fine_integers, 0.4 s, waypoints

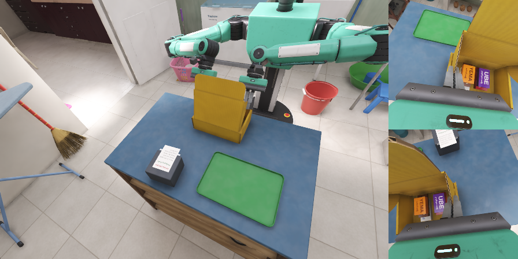R 643 -228 963, 60 -1 -80, -3 -100 -1, 2. L 636 -7 956, 68 1 -73, 3 -100 1, 2. Base. Camera 1209 113 1508, -52 -38 -77, -46 88 -12
64328,-22799,96252,29824,-509,9846,250,63563,-703,95628,29186,552,11557,245,0,0,0

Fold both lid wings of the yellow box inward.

62376,-22756,93859,28428,-866,13591,310,61865,-846,93002,27502,731,15183,307,11,11,3
